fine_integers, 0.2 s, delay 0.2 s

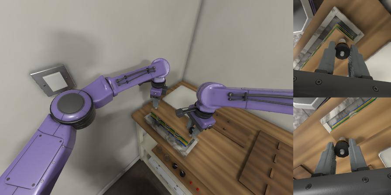R 385 -221 1004, 0 1 -100, 97 25 0, 28. L 560 -81 1006, 0 0 -100, 94 -35 1, 27. Base. Head -3 43. Camera 133 -5 1446, 73 -4 -68, -5 -100 0
38508,-22060,100433,-19163,-24842,-59,2784,55995,-8105,100592,25786,17838,4,2738,0,0,0,-520,7494

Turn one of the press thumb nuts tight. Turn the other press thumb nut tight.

38508,-22122,100428,-7621,-30491,-92,4284,56047,-8057,100572,16472,26741,-49,4238,2,0,2,-520,7492
